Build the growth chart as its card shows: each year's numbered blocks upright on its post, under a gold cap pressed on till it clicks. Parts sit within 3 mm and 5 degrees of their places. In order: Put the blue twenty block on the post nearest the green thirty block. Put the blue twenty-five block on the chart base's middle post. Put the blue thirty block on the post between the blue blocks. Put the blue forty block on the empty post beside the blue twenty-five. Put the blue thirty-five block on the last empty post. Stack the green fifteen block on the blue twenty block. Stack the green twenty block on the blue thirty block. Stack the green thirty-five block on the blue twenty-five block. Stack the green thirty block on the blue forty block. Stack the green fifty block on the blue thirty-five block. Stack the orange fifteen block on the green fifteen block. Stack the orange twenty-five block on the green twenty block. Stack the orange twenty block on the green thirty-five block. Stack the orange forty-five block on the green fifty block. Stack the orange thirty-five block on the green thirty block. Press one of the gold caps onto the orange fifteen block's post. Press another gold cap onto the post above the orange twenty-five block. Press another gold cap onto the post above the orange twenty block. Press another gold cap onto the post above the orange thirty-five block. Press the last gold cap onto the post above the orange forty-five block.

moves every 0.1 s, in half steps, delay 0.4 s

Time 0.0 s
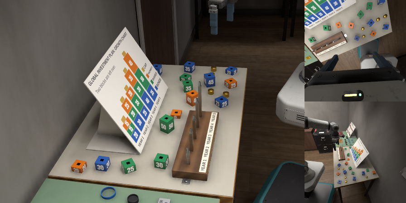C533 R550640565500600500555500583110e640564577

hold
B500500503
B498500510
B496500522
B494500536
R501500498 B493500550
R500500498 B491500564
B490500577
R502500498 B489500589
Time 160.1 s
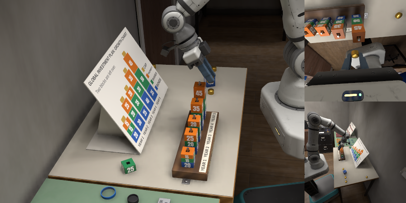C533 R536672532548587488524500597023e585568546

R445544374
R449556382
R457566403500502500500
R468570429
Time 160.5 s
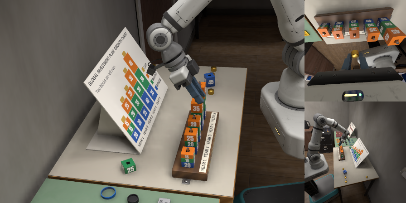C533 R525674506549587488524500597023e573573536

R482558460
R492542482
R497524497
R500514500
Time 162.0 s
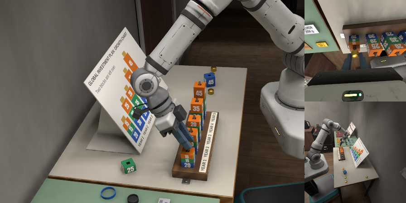C533 R514693481549586487525500597023e554589520

R500512500
R500510500
R500510500
R502508501
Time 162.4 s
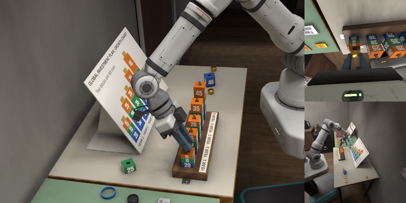C533 R514695481548587487525501597023e553589519

R502510501
hold
R502510501
hold
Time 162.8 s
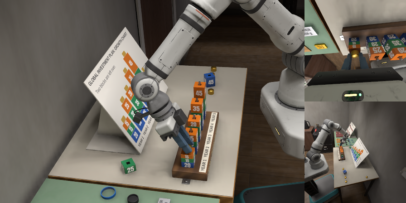C533 R514697481549586487525501597023e552590519

hold
R502504501
R502502501500500500514
R502502501500500500513
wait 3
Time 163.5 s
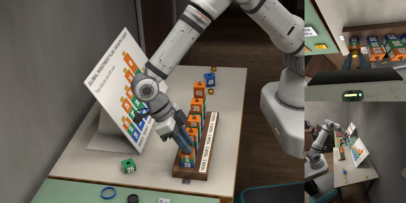C533 R514697481549586487525501597023e552590519

hold
R500496500
R500478500
R499456502
R503434510500498500500
R507422525
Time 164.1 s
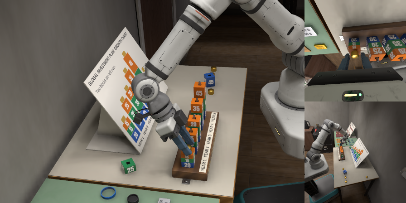C533 R514698481549586487525501597036e552590519

R517420559500496500500
R526428590500494500500
R532442617500492500500
R537456627500490500500
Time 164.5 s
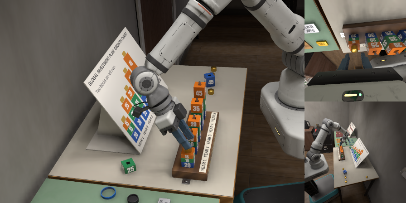C533 R514690482549586487525501597036e555587521

R538468634501490498500
R539476637503490499500
R539486637503490499500
R539492637500490500500
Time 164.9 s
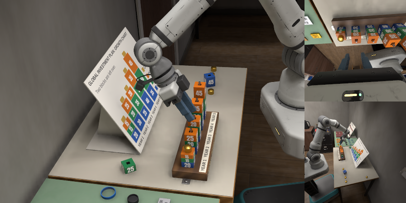C533 R518676497548587488521501598036e565578530

R539500639500488500500
R539508639502488501500
R539518637503490499500
R539526637503490499500
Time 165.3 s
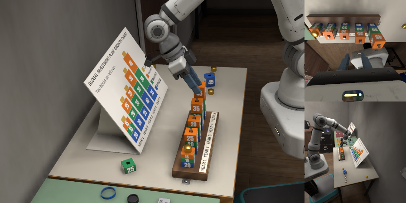C533 R526671524549587492515501599036e575572541

R536538634503490499500
R536550629502490501500
R534568619500490500500
R529586609500490500500
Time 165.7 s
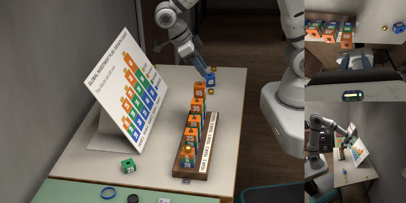C533 R534672551549587495509501600036e581569549

R522602584
R517608559503496499500
R509594532
R505570515502498501500
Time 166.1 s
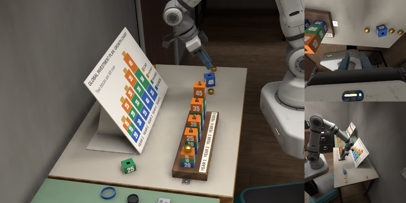C533 R541681576549587497503501600036e579570558

R500542504
R502524501
R498512499
R500504500
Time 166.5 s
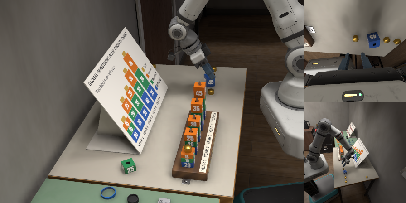C533 R544701590550586499500501600036e567578567

hold
hold
hold
R500518500
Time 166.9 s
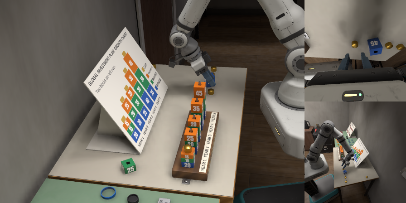C533 R544707590550587500499501600036e563580569

R499534502
R499546502
R497542501
R500530500
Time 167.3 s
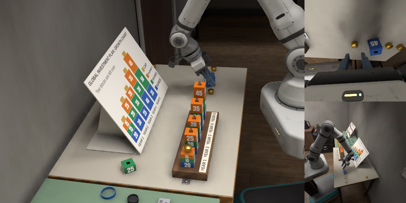C533 R544707590550587500499500600036e563580569

R500518500
R500508500
hold
hold
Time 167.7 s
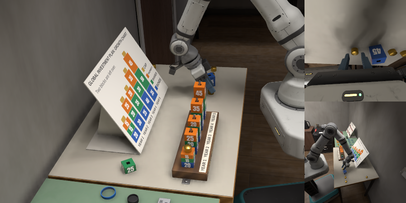C533 R544716590550587500499501600036e558584572

R501500498500498500464
hold
hold
hold
hold
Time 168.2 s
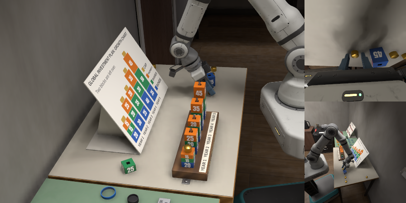C533 R544717590550587500499500600036e556586572

hold
hold
hold
R500478500
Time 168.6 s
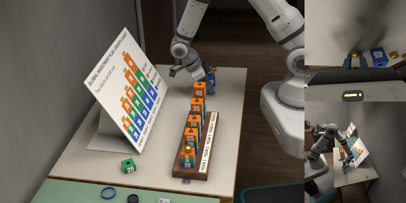C533 R544717590550587500498500600023e556586572

R501454498
R497418490500502500500
R496394479
R488378461500504500500
R483378441500506500500
R477388419500506500500
